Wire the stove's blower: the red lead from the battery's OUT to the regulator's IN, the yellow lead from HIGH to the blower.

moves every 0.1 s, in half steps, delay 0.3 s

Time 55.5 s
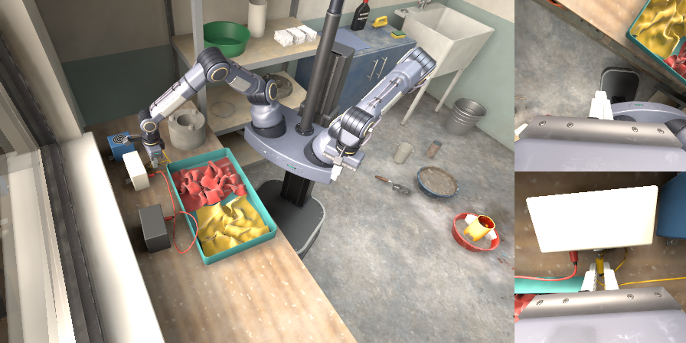C548 R411750473494600496449500586013e472643496 L577691418500600500418500557000e630619474

R483498492
R486500493
R485500491
R483498490
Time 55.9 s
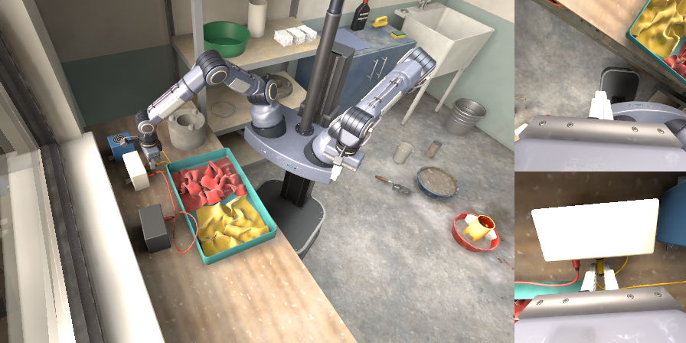C548 R408750471494600497449500586013e471645495 L577691418500600500418500557000e630619474

R483496490
R482496488
hold
R488496492
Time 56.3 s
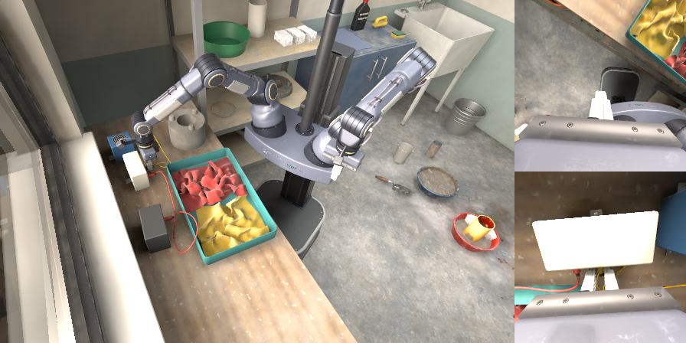C548 R406751470495600498449500586013e469648494 L577691418500600500418500557000e630619474

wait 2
R491498495
R497498497
R500500500
R503500501
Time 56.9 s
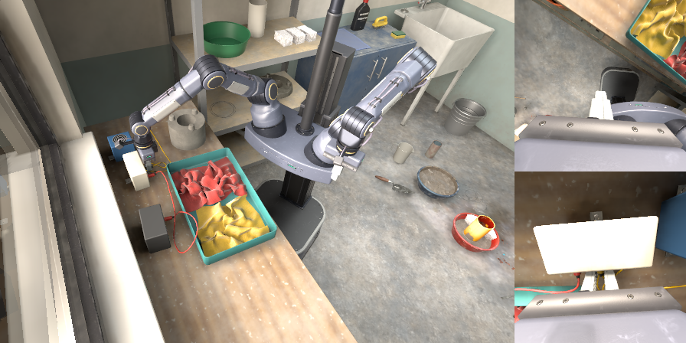C548 R405750469496600498450499586013e469649494 L577691418500600500418500557000e630619474

R503500501497500503500
hold
hold
R503498501498500501518
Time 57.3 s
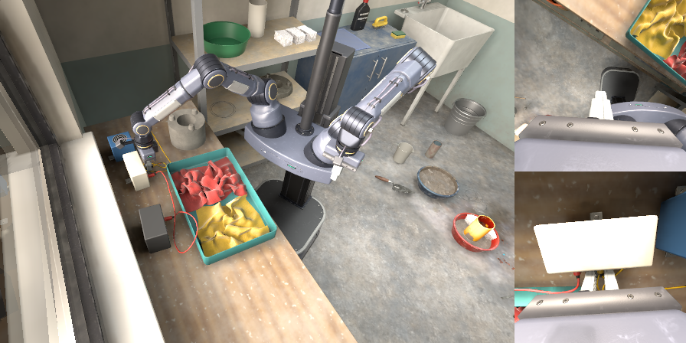C548 R405751469494600497450499586013e469648494 L577692418500600500418500557000e630619474

hold
hold
hold
R501498502500500500500
R501490502
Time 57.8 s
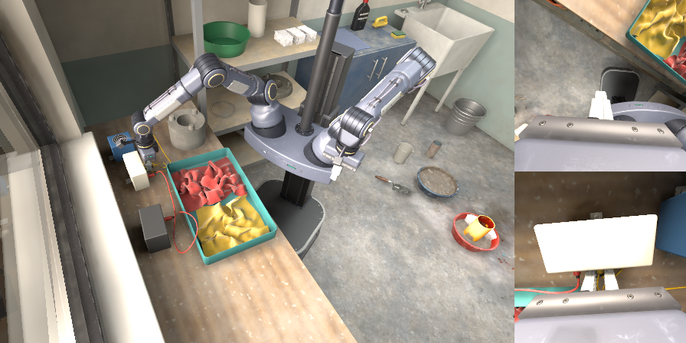C548 R405751469493600497450500586013e470648494 L577691418500600500418500557000e630619474

R501480502
R499472507500504500500
R497470517500506500500
R490474533500514500500
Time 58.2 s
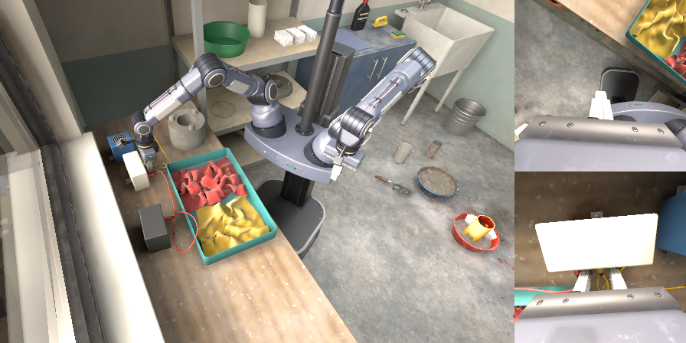C548 R406750469494600496450500586031e470647494 L577691418500600500418500557000e630619474

R483478551500522500500
R475478572500530500500
R469476588500538500500
R464480601500548500500
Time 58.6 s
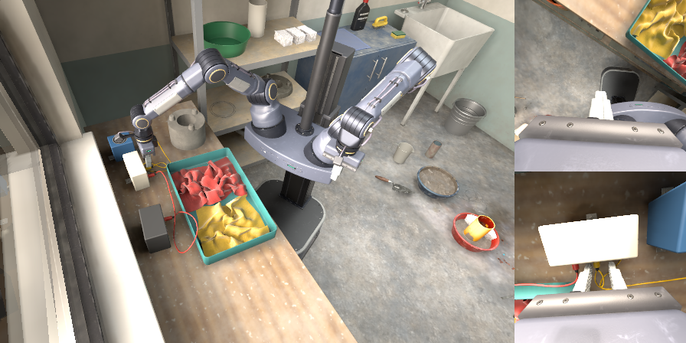C548 R405745472493600497454500589031e471644497 L577691418500600500418500557000e630619474

R464486606500554500500e482500523
R463494613500560500500e478508519
R464500610500560500500
R462504611500564500500
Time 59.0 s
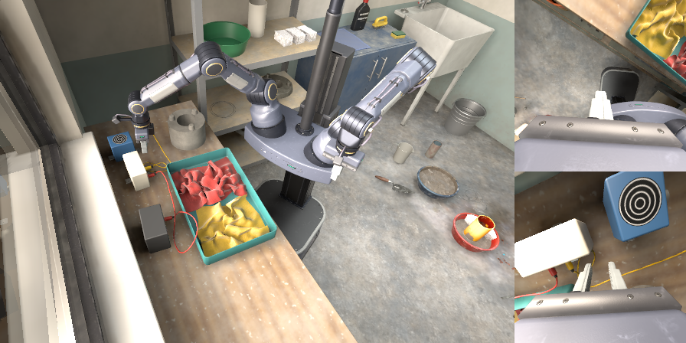C548 R399741487493600498475500597031e469642503 L577691418500600500418500557000e630619474

R461504609501562502500
R464504610501562502500
R464504606500560500500
R468504600500558500500
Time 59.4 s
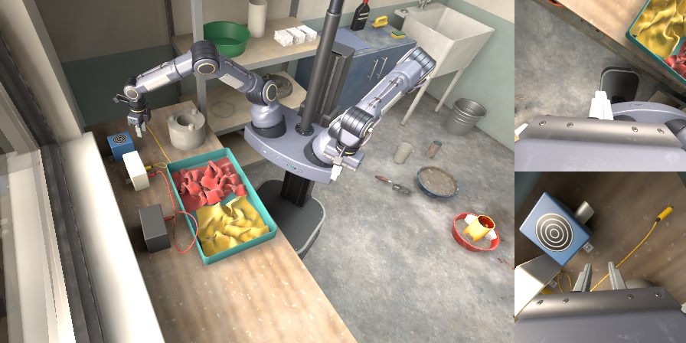C548 R390740512493600501523500597031e463644507 L577691418500600500418500557000e630619474

R470504590500552500500
R475504577500544500500
R480504568500540500500
R484506553501532502500
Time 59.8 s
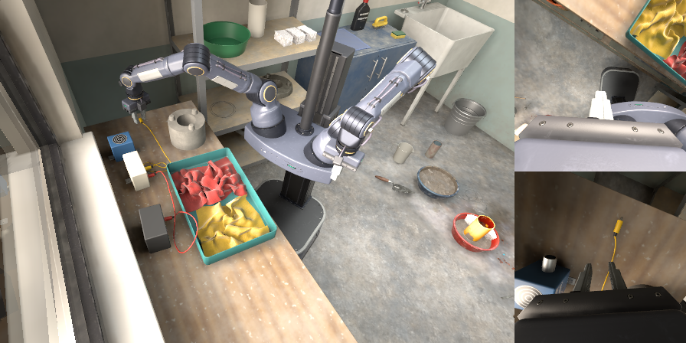C548 R382741534495600505563500578031e454650514 L577691418500600500418500557000e630619474

R489508540501524502500
R493508523500516500500
R499508512500510500500
R502506504
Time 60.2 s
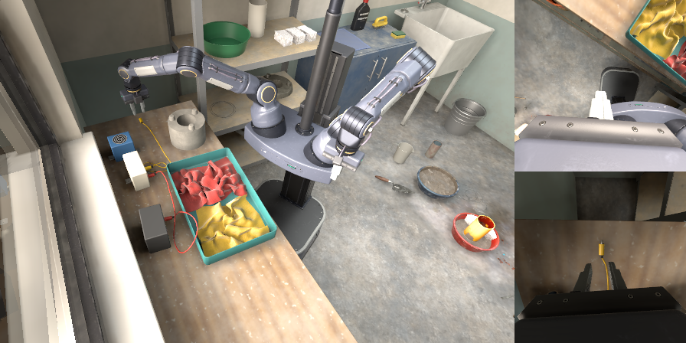C548 R378743547496600506581500558031e448656519 L576691418500600500418500557000e630619474

hold
hold
hold
hold
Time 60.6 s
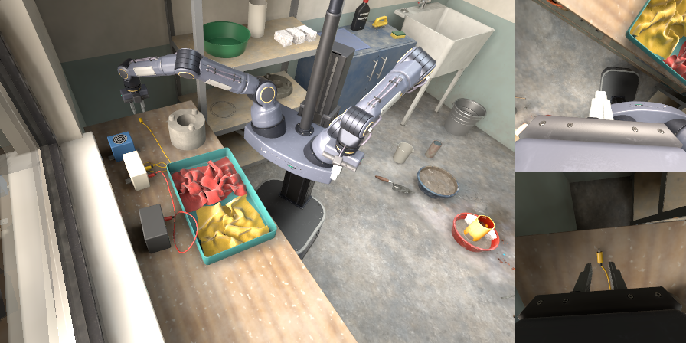C548 R377745552497600506587500549031e446659521 L576691418500600500418500557000e630619474

R502506499
R502518499e495514494
R502536499e492522492
R502546499e489526494
R503544501e490524498
R503534501e491520500
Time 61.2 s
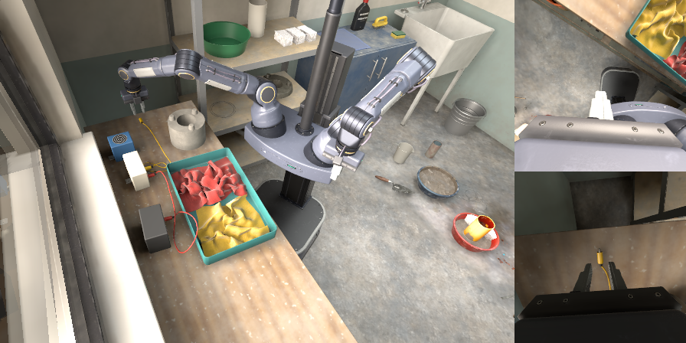C548 R377747552497600506587500550031e446660520 L577691418500600500418500557000e630619474

R503524501e493516499
R502516499
R503508501
R503502501
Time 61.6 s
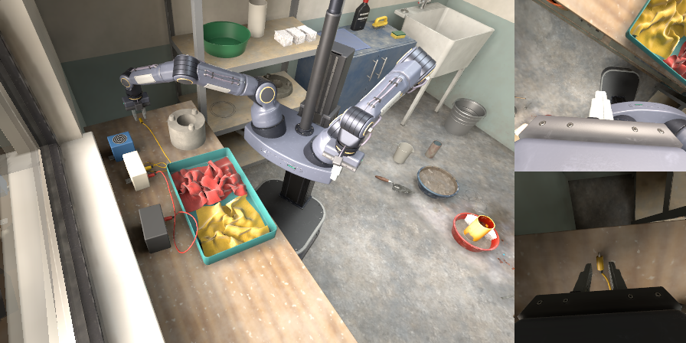C548 R376755552497600507587500550031e444665520 L576692418500600500418500557000e630619474

hold
R502498499500500500470
hold
hold
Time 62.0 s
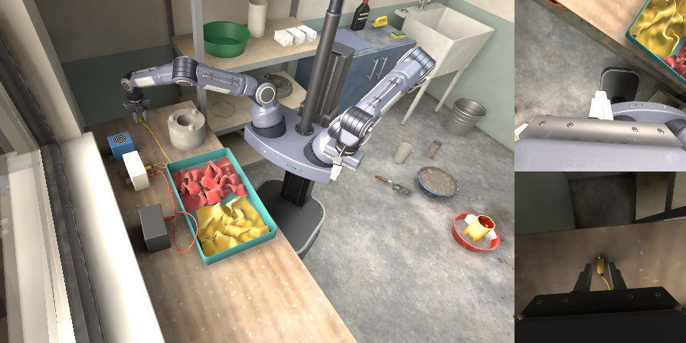C548 R377758551497600506587500550031e443666519 L576691418500600500418500557000e630619474

hold
hold
hold
hold
hold
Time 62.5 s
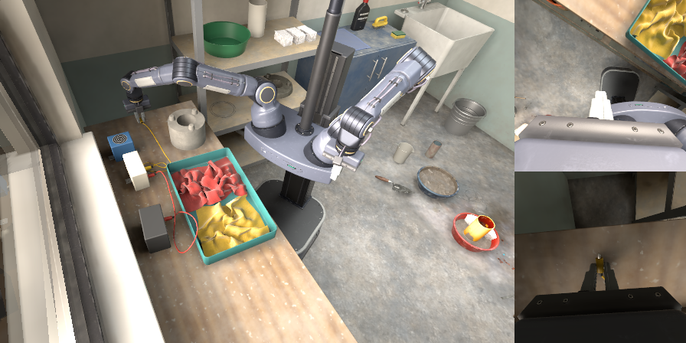C548 R377758551497600507587500550013e443666519 L576691418500600500418500557000e630619474

R501488502
R502478499499498503500
R505468491499490503500
R509462481500478500500
R511450471500466500500
R516444462500456500500
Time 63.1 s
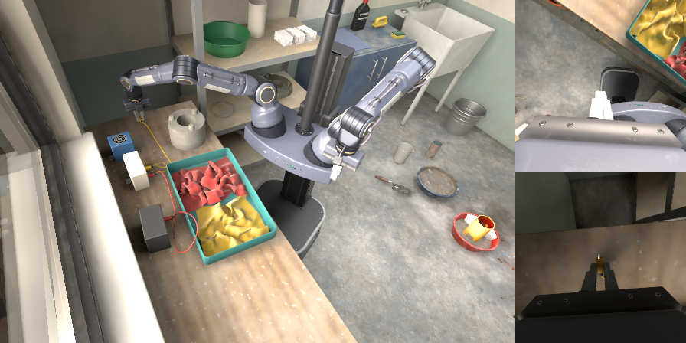C548 R377756551496600506586501551012e444665519 L576691418500600500418500557000e630619474

R518442448500442500500
R522452437500432500500
R525472430500428500500
R527494427500426500500
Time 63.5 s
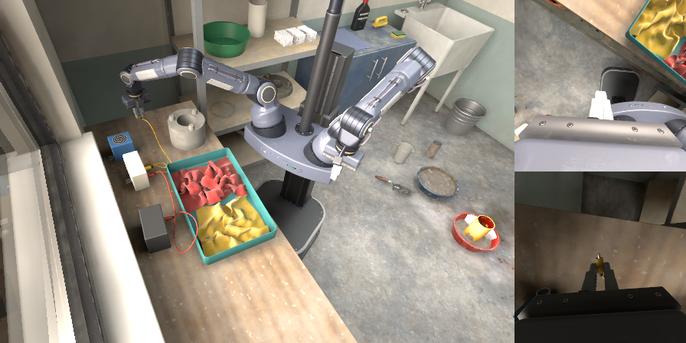C548 R379746544494600505570501572012e449656518 L576691418500600500418500557000e630619474

R527510422500426500500e521482484
R528516424499426498500e517488484
R527516429500432500500
R523516435500436500500
